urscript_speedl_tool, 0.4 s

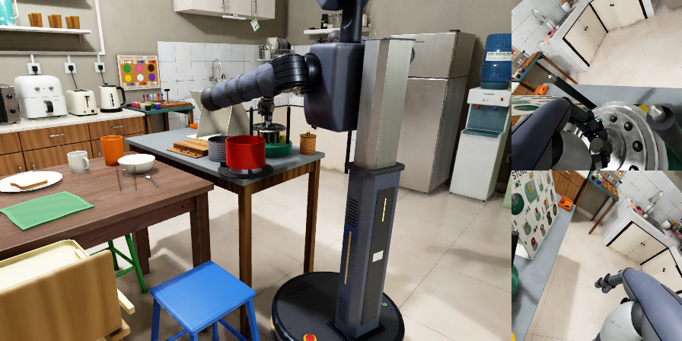R 297 115 1716, 0 100 0, -48 0 88, 95, tips 15 -8 124, 24 102 126, 7 101 125, -10 40 66, -22 39 60. L 64 295 1609, -1 100 4, 7 4 -100, 13, tips 15 -30 124, 24 -58 125, 6 -59 125, -10 -43 56, -22 -42 51. Base. Camera 1248, 0 32 95, 100 0 0

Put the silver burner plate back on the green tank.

speedl(in_tool([0.000, 0.000, 0.000, 0.00, 0.00, 0.00]), a=5) # right
rq_move(4) # right
set_thumb([0.000, 0.000, 0.000]) # right
set_index([0.000, 0.000, 0.000]) # right
set_middle([0.000, 0.000, 0.000]) # right
set_ring([0.000, 0.000, 0.000]) # right
set_little([0.000, 0.000, 0.000]) # right
speedl(in_tool([0.001, 0.002, 0.027, 0.00, 0.00, 0.00]), a=5) # left
rq_move(254) # left
set_thumb([0.000, 0.000, 0.000]) # left
set_index([0.000, 0.000, 0.000]) # left
set_middle([0.000, 0.000, 0.000]) # left
set_ring([0.000, 0.000, 0.000]) # left
set_little([0.000, 0.000, 0.000]) # left
set_base([0.000, 0.000, 0.000])
